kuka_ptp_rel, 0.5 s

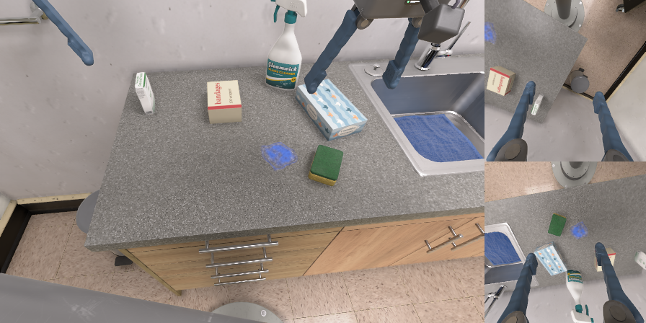R joints 115 37 -86 109 -111 116 -160, 470 -113 266, 16 7 -99, -27 96 2, 124. L joints 150 68 -121 112 -111 134 -155, 385 375 299, 1 0 -100, -54 84 -1, 124. Camera 93 12 509, 60 9 -80, 16 -99 0

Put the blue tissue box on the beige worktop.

R: PTP_REL {A1 -8.95, A2 0.51, A3 -1.67, A4 -8.75, A5 -6.69, A6 -13.35, A7 -7.93}
L: PTP_REL {A1 0.39, A2 0.23, A3 -0.26, A4 -0.04, A5 -0.53, A6 0.63, A7 0.00}
